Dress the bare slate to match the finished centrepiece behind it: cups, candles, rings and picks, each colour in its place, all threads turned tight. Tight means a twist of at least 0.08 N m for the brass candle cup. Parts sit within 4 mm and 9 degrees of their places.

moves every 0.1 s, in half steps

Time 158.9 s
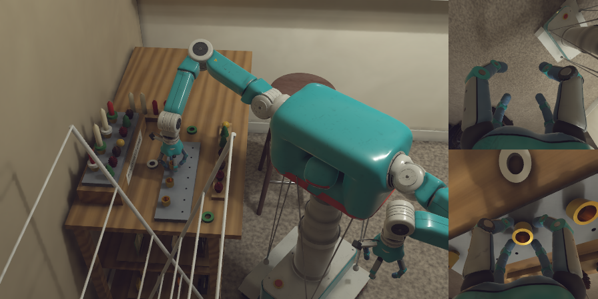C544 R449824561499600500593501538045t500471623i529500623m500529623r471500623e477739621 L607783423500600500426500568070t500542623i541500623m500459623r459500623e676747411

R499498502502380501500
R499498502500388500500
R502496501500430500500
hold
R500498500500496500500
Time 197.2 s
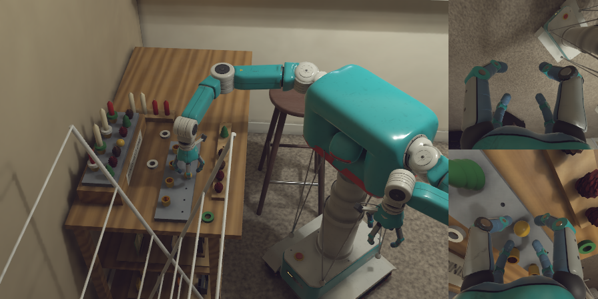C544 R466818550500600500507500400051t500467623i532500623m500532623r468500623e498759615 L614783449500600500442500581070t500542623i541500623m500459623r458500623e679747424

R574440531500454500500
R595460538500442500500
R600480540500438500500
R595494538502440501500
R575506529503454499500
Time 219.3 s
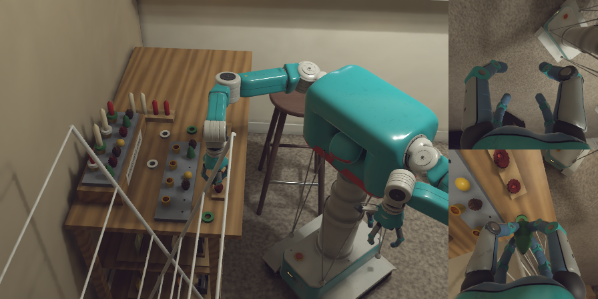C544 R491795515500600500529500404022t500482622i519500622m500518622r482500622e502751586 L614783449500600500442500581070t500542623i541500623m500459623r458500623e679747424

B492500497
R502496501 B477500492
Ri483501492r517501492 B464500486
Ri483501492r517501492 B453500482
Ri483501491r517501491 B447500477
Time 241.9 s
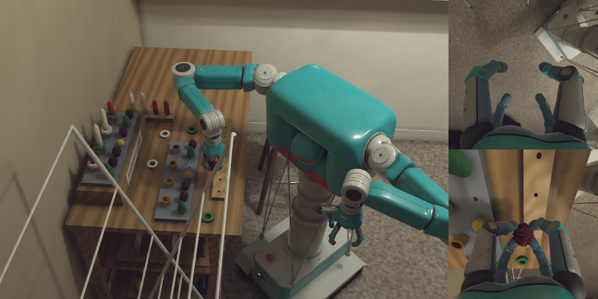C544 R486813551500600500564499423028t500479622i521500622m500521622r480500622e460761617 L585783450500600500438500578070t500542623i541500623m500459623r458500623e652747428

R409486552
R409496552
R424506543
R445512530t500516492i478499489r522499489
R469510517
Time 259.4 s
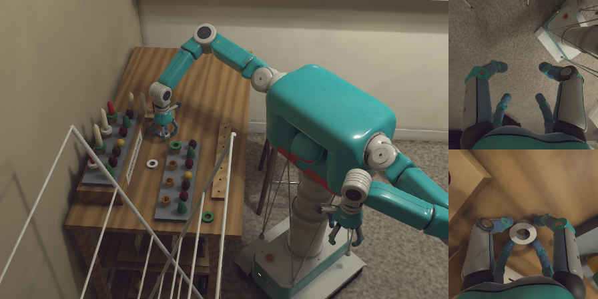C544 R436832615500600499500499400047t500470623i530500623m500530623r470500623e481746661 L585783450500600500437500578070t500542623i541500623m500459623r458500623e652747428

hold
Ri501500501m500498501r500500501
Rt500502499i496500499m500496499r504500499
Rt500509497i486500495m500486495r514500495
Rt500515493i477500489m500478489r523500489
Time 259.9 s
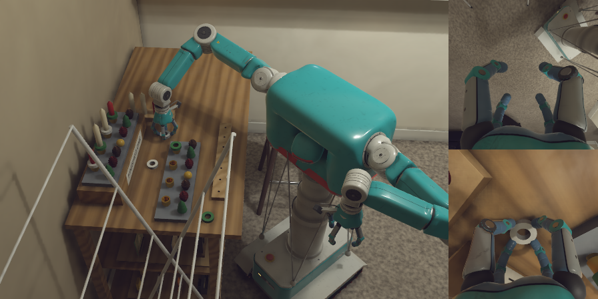C544 R436831615500600499500499400037t500475623i526500622m500525623r475500623e481746661 L585783450500600500438500578070t500542623i541500623m500459623r458500623e652747428

Rt500516492i476500488m500476488r524500488
R498486495500502500500t500515493i478500489m500478489r522500489
R496466485500506500500i479500490m500479490
R487448459500512500500i478500490m500478490
R480438428500522500500r522500489
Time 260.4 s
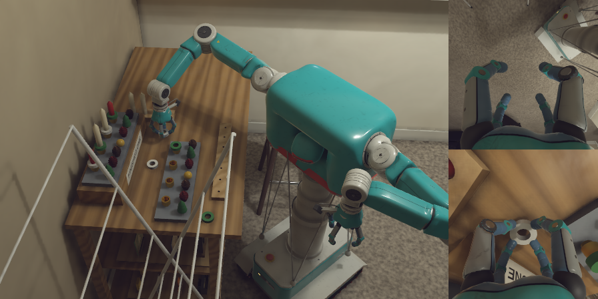C544 R434825610500600500495500400035t500476622i525500622m500524622r476500622e480746660 L585783450500600500437500578070t500542623i541500623m500459623r458500623e652747428

R480438402500528500500e457522453
R490442389500534500500e452520440
R509446386500536500500
R526452387500538500500
R543456392500538500500
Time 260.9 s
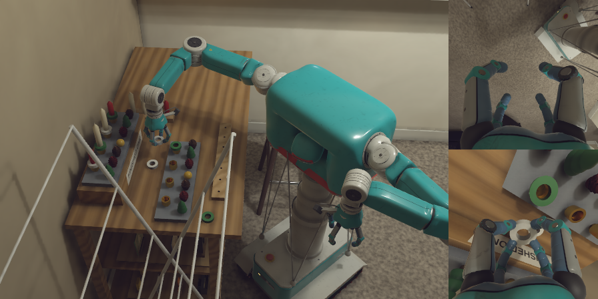C544 R434811581500600500465500407035t500476622i525500622m500524622r476500622e469751644 L585783450500600500437500578070t500542623i541500623m500459623r458500623e652747428

R561462398500536500500
R563472416500530500500
R554486443500522500500
R535496470498514499500
R516498489
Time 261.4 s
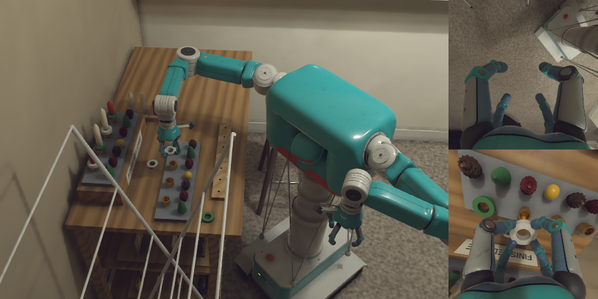C544 R448805561500600500443500418035t500476622i525500622m500524622r476500622e464753632 L585783450500600500437500578070t500542623i541500623m500459623r458500623e652747428

hold
hold
R502518501
R502538501
R502548501
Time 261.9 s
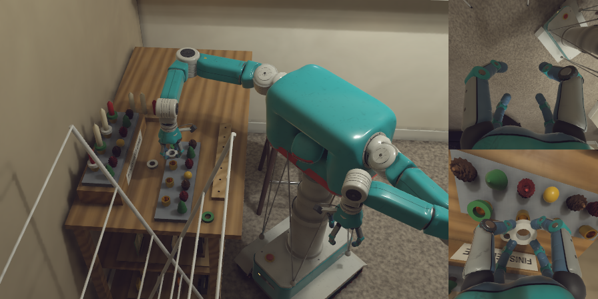C544 R449810561500600500443500418035t500476622i525500622m500524622r476500622e463755632 L585783450500600500438500578070t500542623i541500623m500459623r458500623e652747428

R500548500
R502540501
R501528503
R502514501
hold
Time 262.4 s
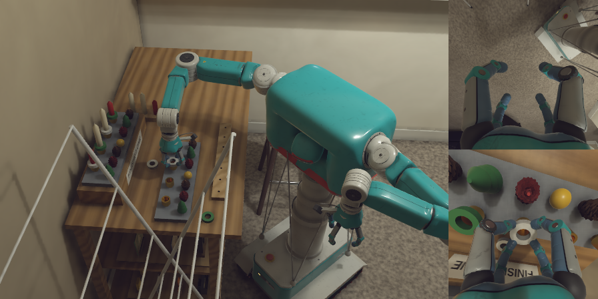C544 R449820561500600500443500418035t500476622i525500622m500524622r476500622e463760632 L585783450500600500438500578070t500542623i541500623m500459623r458500623e652747428

hold
Rt500512495i483499493m500483493r517499493
Rt500504499i494500498m500494498r506500498
Rt500499500i501500500m500501500r499500500
Rt500498500i502500500m500502500r498500500
Rt500497500i503500500m500503500r497500500
Rt500496500i504500500m500504500r496500500
Rt500492500i508500500m500508500r492500500
Ri507500501m500507501r493500501
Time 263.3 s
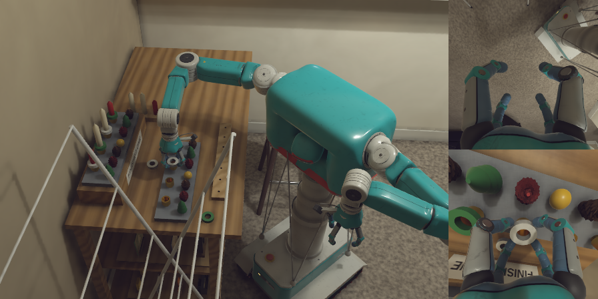C544 R449820561500600500443500418047t500470622i530500622m500530622r470500622e463760632 L585783450500600500437500578070t500542623i541500623m500459623r458500623e652747428

Rt500495501r494500501
hold
R498494499500502500500
R488478497500504500500i501500500m500501500
R475462493500506500500
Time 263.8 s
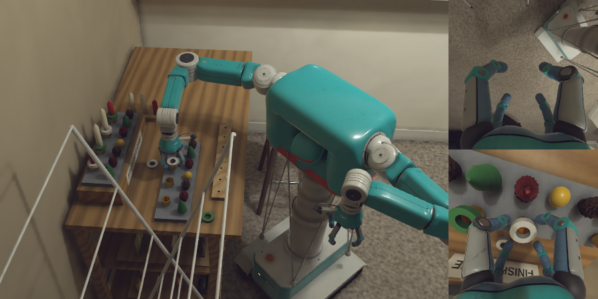C544 R448818561500600500441500419057t500465623i535500623m500535623r465500623e463759631 L585783450500600500438500578070t500542623i541500623m500459623r458500623e652747428

R447462492500516500500e494486480
R424476499500524500500e493490475
R419500525500526500500
R432522551500526500500
R456536550502520501500
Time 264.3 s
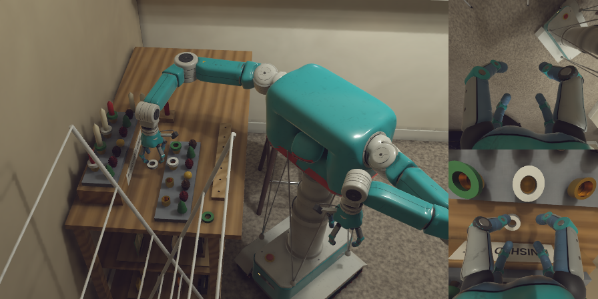C544 R430816565501600500426501432057t500465623i535500623m500535623r465500623e463758629 L585783450500600500437500578070t500542623i541500623m500459623r458500623e652747428

R476534533501510503500
R494520515499504502500
R499504506
hold
hold
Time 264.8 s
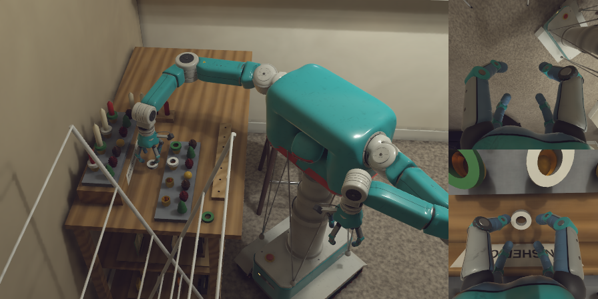C544 R427821569500600500423500436057t500465623i535500623m500535623r465500623e463760631 L585783450500600500438500578070t500542623i541500623m500459623r458500623e652747428

R503522503
R505544504
R503550503
R501542503
R502524501
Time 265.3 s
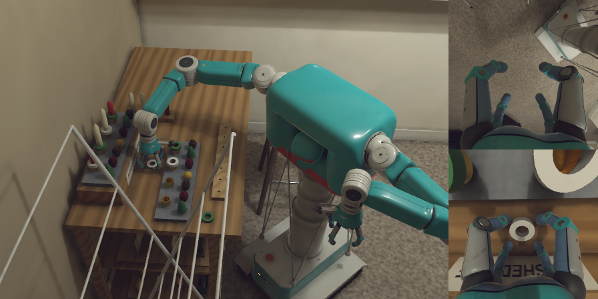C544 R427831570500600500423500436057t500465623i535500623m500535623r465500623e463764631 L585783450500600500438500578070t500542623i541500623m500459623r458500623e652747428

hold
hold
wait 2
Rt500505500i496500500m500496500r504500500
Rt500512500i488500500m500488500r512500500
Rt500505498i493500498m500492498r508500498
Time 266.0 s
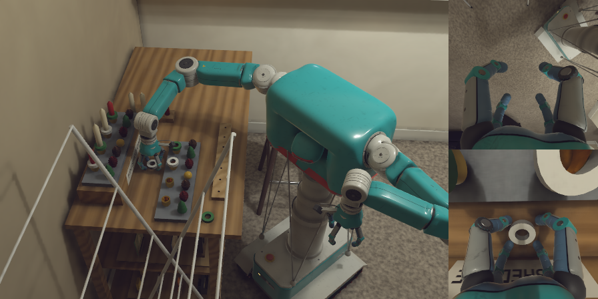C544 R427832570500600500423500436049t500469623i532500623m500532623r468500623e463765631 L585783450500600500437500578070t500542623i541500623m500459623r458500623e652747428

Rt500503500i498500500m500498500r503500500
Rt500502500i497500500m500498500r502500500
Rt500509498i490500497m500490497r511500497
Rt500515494i479500492m500479492r521500492
Rt500501500i499500500m500498500r502500500
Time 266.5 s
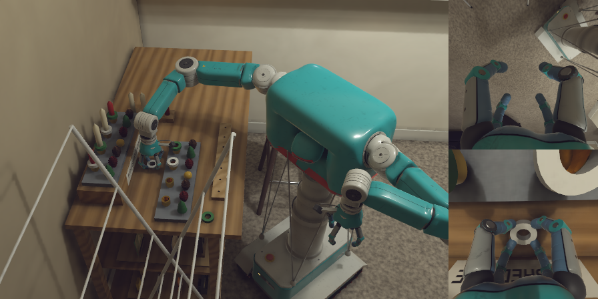C544 R427832570500600500423500436036t500476622i525500622m500526622r475500622e463765631 L585783450500600500437500578070t500542623i541500623m500459623r458500623e652747428

Rt500507498i490500497m500489496r511500496
Rt500513494i481500492m500480491r520500491
R502492501t500516493i477500490m500477489r523500489
R502470501t500514494i480500491m500479491r521500491
R502442495r520500491
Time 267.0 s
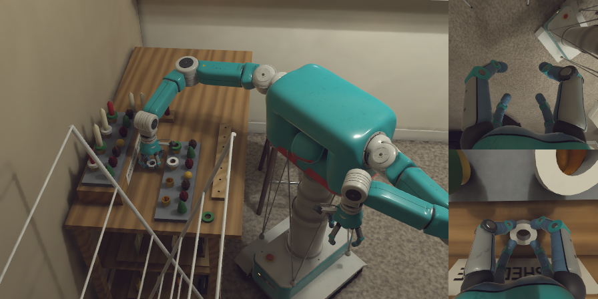C544 R427829570500600500423500436035t500476622i524500622m500525622r476500622e463764632 L585783450500600500438500578070t500542623i541500623m500459623r458500623e652747428

R512424468t500512495i482500492m500481492r519500492
R522416435i483500492e485470454
R532426407i483500493r518500492
R537440392m500482492
R538454384t500511495
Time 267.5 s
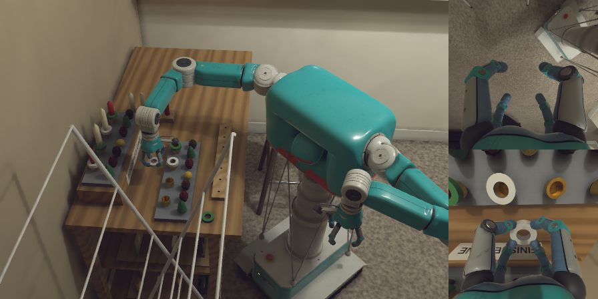C544 R433811551500600500423500436035t500476622i524500622m500525622r476500622e460758618 L585783450500600500438500578070t500542623i541500623m500459623r458500623e652747428

R542464381i484500493
R543474379
R538480384
R532492407e515494411
R524500436
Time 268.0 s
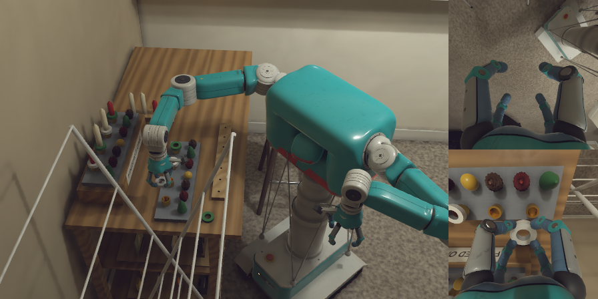C544 R444805520500600500423501436035t500476622i524500622m500525622r476500622e462757590 L585783450500600500437500578070t500542623i541500623m500459623r458500623e652747428

R511502470t500512495i483500492m500481492
R503500493
hold
hold
hold
hold
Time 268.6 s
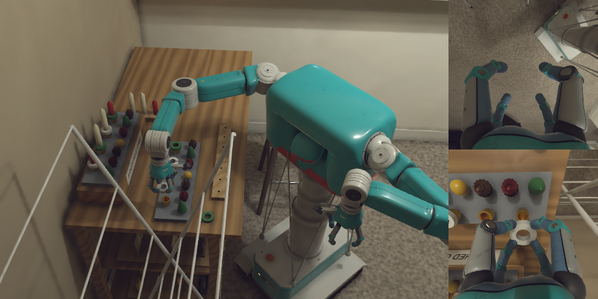C544 R445805516500600500423500436035t500476622i524500622m500525622r476500622e463757586 L585783450500600500438500578070t500542623i541500623m500459623r458500623e652747428

R504518502
R505536502
R504548502
R502548501
R502542501
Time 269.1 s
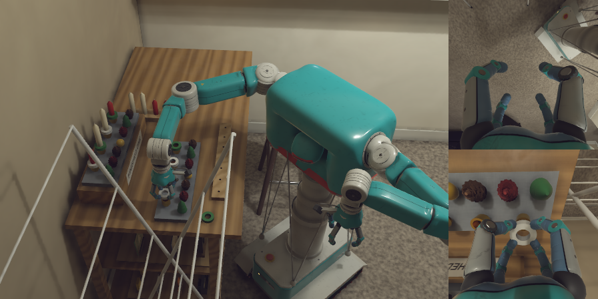C544 R446815516500600500423500436035t500476622i524500622m500525622r477500622e463762586 L585783450500600500438500578070t500542623i541500623m500459623r458500623e652747428

R502530501
R502514501
hold
hold
Rt500506498i491500497m500490497r509500497
Rt500499500i499500500m500499500r501500500
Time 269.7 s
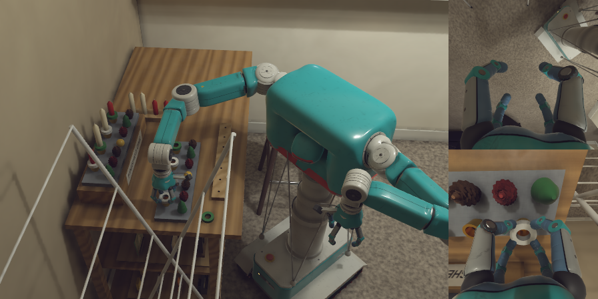C544 R446820516500600500423500436036t500476622i524500622m500526622r475500622e463765586 L585783450500600500437500578070t500542623i541500623m500459623r458500623e652747428

R500498500t500498500i501500500m500501500r499500500
Rt500497500i502500500m500502500r499500500
Rt500497500i503500500m500504500r498500500
Rt500492500i508500500m500508500r492500500
Ri509500500r491500500
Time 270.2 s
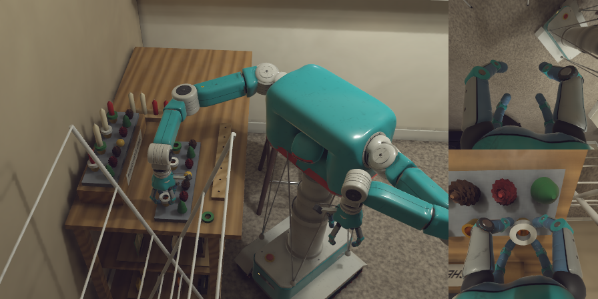C544 R446820516500600500423500436049t500469623i530500622m500531623r470500623e463765586 L585783450500600500437500578070t500542623i541500623m500459623r458500623e652747428

Rt500494500r493500500
Rm500503500
hold
R504484502
R506464501i500500501
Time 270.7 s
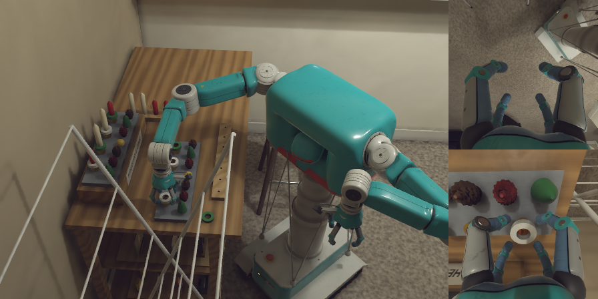C544 R446818516500600500423500436057t500465623i536500622m500535623r465500623e463764586 L585783450500600500438500578070t500542623i541500623m500459623r458500623e652747428

R518444495
R538432488
R563440482e502468486
R586462474
R599492469
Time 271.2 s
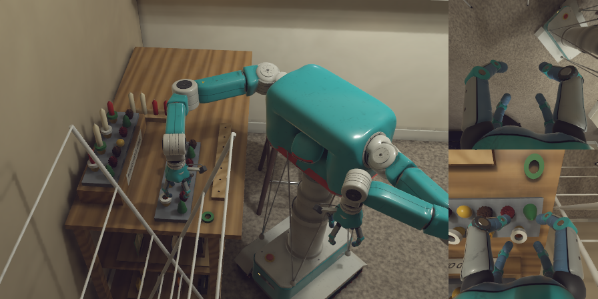C544 R462805511500600500423500436057t500465623i536500623m500535623r465500623e464757584 L585783450500600500437500578070t500542623i541500623m500459623r458500623e652747428

R602518467
R594538470
R584552474
R563556482
R538548488
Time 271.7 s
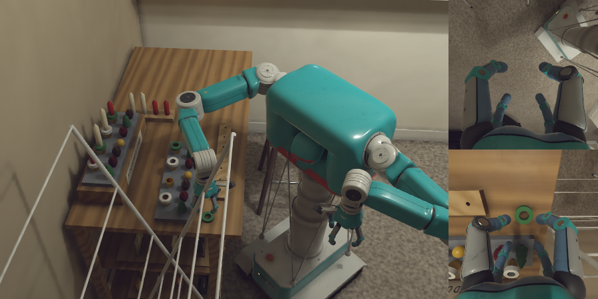C544 R483818504500600500423500436057t500465623i536500623m500535623r465500623e468765575 L585783450500600500438500578070t500542623i541500623m500459623r458500623e652747428

R517532497
hold
R502500501
hold
hold
Re498482499
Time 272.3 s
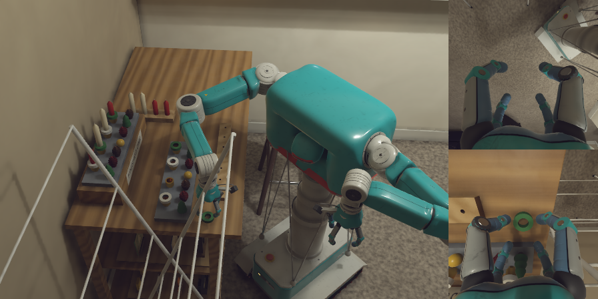C544 R484821504500600500423500436057t500465623i536500623m500535623r465500623e468767574 L585783450500600500438500578070t500542623i541500623m500459623r458500623e652747428

Re496460498
Re498446495
Re501446494
Re503446493
Re506446492
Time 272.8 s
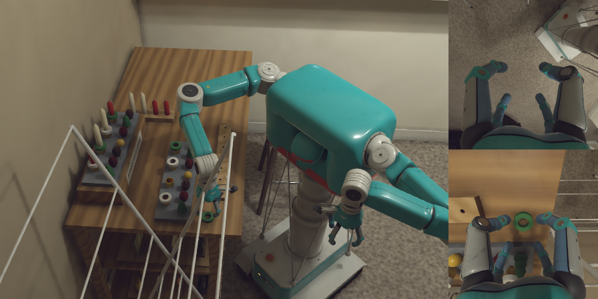C544 R484821504500600500423500436057t500465623i536500623m500535623r465500623e468754573 L585783450500600500437500578070t500542623i541500623m500459623r458500623e652747428

Re509448491
hold
hold
hold
R500498500
hold
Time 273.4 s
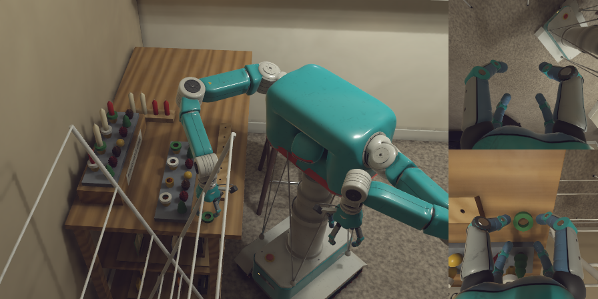C544 R484821504500600500423500436057t500465623i536500623m500535623r465500623e469748572 L585783450500600500437500578070t500542623i541500623m500459623r458500623e652747428

R502502501
R498522499
R496542498
R496548500e502526490
R497542501e503518493
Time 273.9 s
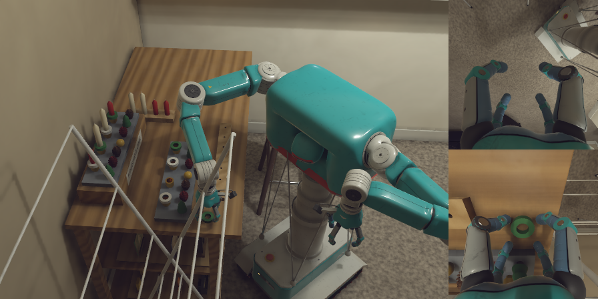C544 R483829504500600500423500436057t500465623i536500623m500535623r465500623e470752571 L585783450500600500438500578070t500542623i541500623m500459623r458500623e652747428

R502522501500500500500e502512496
R502506501
hold
hold
hold
R502496501
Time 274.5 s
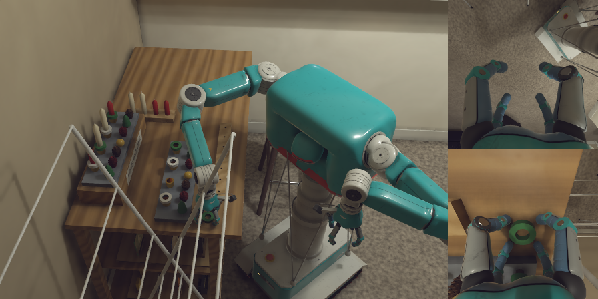C544 R483832504500600500423500436057t500465623i536500623m500535623r465500623e470754570 L585783450500600500437500578070t500542623i541500623m500459623r458500623e652747428

hold
R502496501
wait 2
Rt500503501i495500500m500497501r504500501
Rt500511501i488500500m500489501r511500501
Rt500507500i494500499m500494500r506500500
Rt500506498i490500497m500490497r509500497
Rt500504500i496500500m500496500r504500500
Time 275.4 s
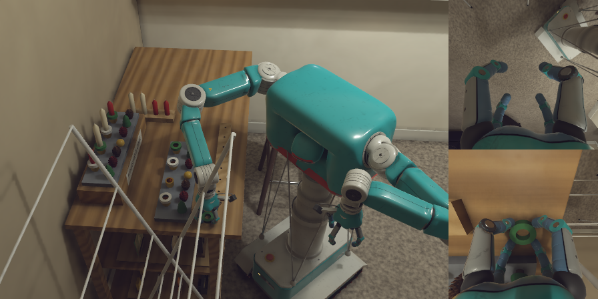C544 R483832504500600500423500436041t500473623i527500622m500527623r473500623e470753570 L585783450500600500437500578070t500542623i541500623m500459623r458500623e652747428

Rt500505499i494500499m500493498r507500498
Rt500511496i485500494m500485494r516500494
Rt500517492i476500488m500475488r525500488
R502492501t500515493i478500490m500478490r522500490
R502470501t500514494i480500491m500479491
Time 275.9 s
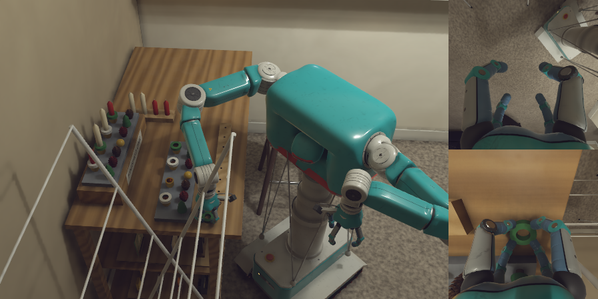C544 R483832504500600500423500436035t500476622i524500622m500524622r475500622e470753571 L585783450500600500437500578070t500542623i541500623m500459623r458500623e652747428

R498442504m500480491r520500491
R486414518
R468400534t500513494i481500491
R448410553e482446564
R432430570
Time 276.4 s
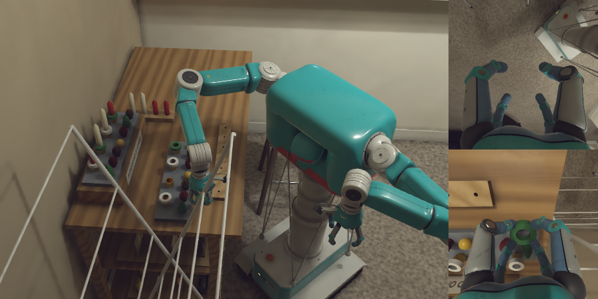C544 R476811510500600500423500436035t500476622i524500622m500525622r475500622e467742581 L585783450500600500438500578070t500542623i541500623m500459623r458500623e652747428

R420452583
R415468587
R414484586
R418496582e493500571
R437506564e496502549
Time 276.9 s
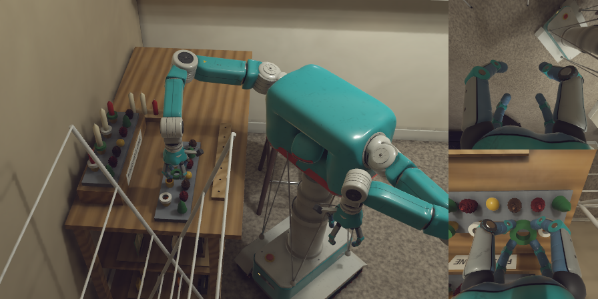C544 R453804533500600500423500436035t500476622i524500622m500525622r475500622e462739604 L585783450500600500437500578070t500542623i541500623m500459623r458500623e652747428

R458512545e497508531
R480508522e498508514
R493500506e500498500
Re500500500
hold
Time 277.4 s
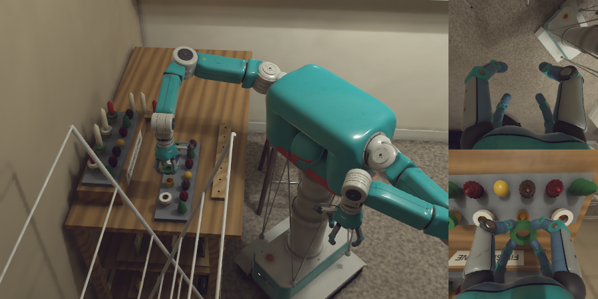C544 R447806538500600500423500436035t500476622i524500622m500525622r475500622e462739608 L585783450500600500437500578070t500542623i541500623m500459623r458500623e652747428

hold
R499516502
R499536502
R499548502
R500548500
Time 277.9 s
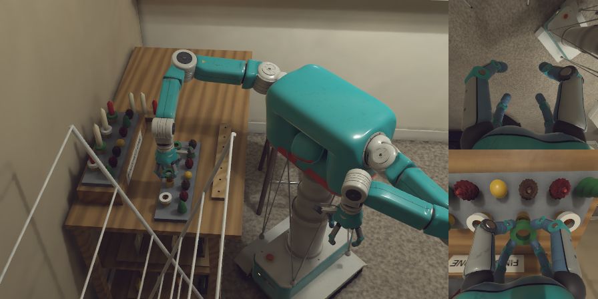C544 R447813539500600500423500436035t500476622i524500622m500525622r475500622e461743608 L585783450500600500438500578070t500542623i541500623m500459623r458500623e652747428

R502540501
R502528501
R501512503
R501502503
hold
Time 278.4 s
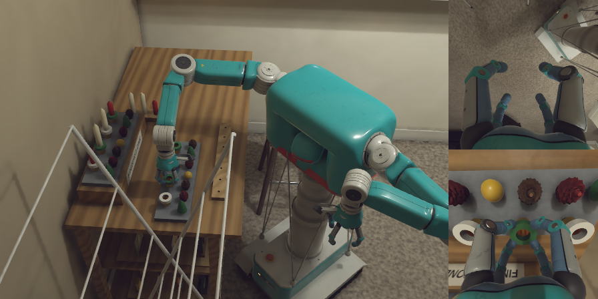C544 R447820539500600500423500436035t500476622i524500622m500525622r475500622e461746607 L585783450500600500437500578070t500542623i541500623m500459623r458500623e652747428

hold
Rt500507497i490500496m500490496r511500496
Rt500500501i499500500m500499500r501500500
Rt500499500i501500500m500501500r499500500
Rt500497500i502500500m500502500r497500500
Rt500496500i503500500m500503500r496500500
Rt500493500i507500500m500507500r493500500
Rt500494500i507500500
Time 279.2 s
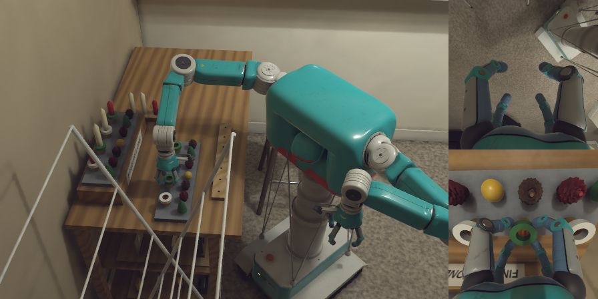C544 R447820539500600500423500436048t500469623i530500622m500530622r469500623e461747607 L585783450500600500437500578070t500542623i541500623m500459623r458500623e652747428

Rt500495500r495500500
Rm500503500
Ri502500501m500502501
R500484504
R498462510e503478508
R487442529e506468527
